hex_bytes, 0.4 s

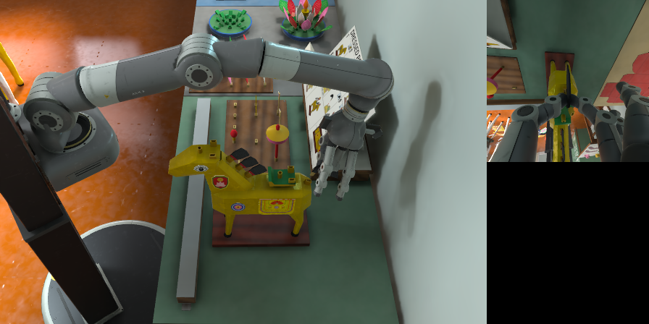R 202 968 772, -32 93 -16, 7 -15 -99, 0, tips 0 -11 175, 30 95 176, 0 8 177, -30 95 177. Base. Camera 1266, -1 78 63, 100 1 0

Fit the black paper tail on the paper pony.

8107F68778087FC80BFFF800800800800800800800800800800800800800800800
